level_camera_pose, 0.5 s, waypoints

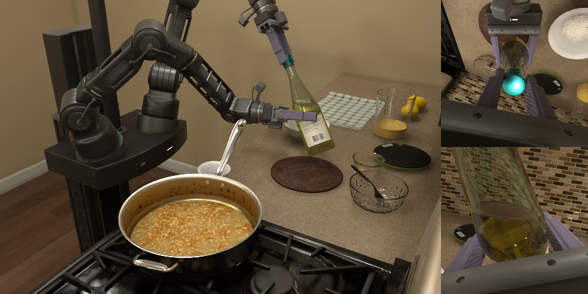R 269 433 1084, 90 -6 -42, -41 -37 -83, 77. L 191 289 1187, 33 79 -51, 59 25 77, 32. Camera 1483, -1 44 90, 100 2 0
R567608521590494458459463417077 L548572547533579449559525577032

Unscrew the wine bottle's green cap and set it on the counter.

R567608521591493459459463417066 L547572547533579448465561571000
